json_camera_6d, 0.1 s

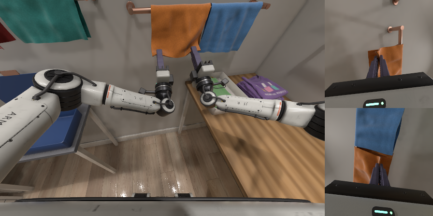R 147 -275 520, -16 -94 30, -5 31 95, 3. L -14 -246 496, -9 -95 31, 5 -32 -95, 8. Base. Head 0 50. Camera 1279, 0 -64 -77
{"right": {"position": [0.147, -0.275, 0.520], "rotation": [0.985, -0.139, 0.099, -0.051, 0.313, 0.948], "gripper": 0.003}, "left": {"position": [-0.014, -0.246, 0.496], "rotation": [-0.995, 0.072, -0.072, 0.046, -0.318, -0.947], "gripper": 0.008}, "base": [0.000, 0.000, 0.000], "head": [0.001, 0.872]}

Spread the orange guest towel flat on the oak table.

{"right": {"position": [0.147, -0.276, 0.503], "rotation": [0.987, -0.133, 0.094, -0.040, 0.362, 0.931], "gripper": 0.000}, "left": {"position": [-0.017, -0.250, 0.482], "rotation": [-0.996, 0.055, -0.065, 0.040, -0.367, -0.930], "gripper": 0.007}, "base": [0.000, 0.000, 0.000], "head": [0.001, 0.871]}
